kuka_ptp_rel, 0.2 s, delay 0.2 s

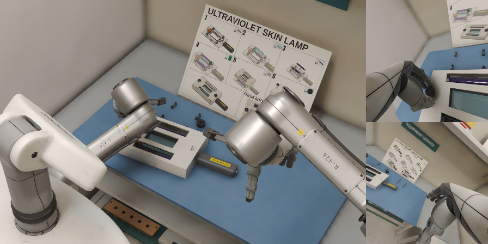R joints 73 64 -39 130 -109 102 -107, 487 -169 368, 0 0 -100, 100 0 0, 104, tips 9 -10 133, 25 112 135, 7 113 135, -11 113 131. L joints 26 18 -14 94 -10 -100 65, 661 347 74, 0 0 -100, -62 -78 0, 32, tips 15 -27 134, 26 -74 135, 7 -75 136, -11 -44 71. Torso joints 817. Base. Camera -280 -513 1315, 58 42 -70, 60 -80 2

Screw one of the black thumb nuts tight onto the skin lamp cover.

L: PTP_REL {A1 0.03, A2 0.05, A3 -0.05, A4 0.00, A5 0.16, A6 0.14, A7 -0.28}
L: GRIP(13.6)
L: SET_thumb({thumb_x 0.6, thumb_y -5.4, thumb_z 0.0})
L: SET_index({index_x 0.0, index_y 6.9, index_z 0.0})
L: SET_middle({middle_x 0.0, middle_y 4.8, middle_z 0.0})
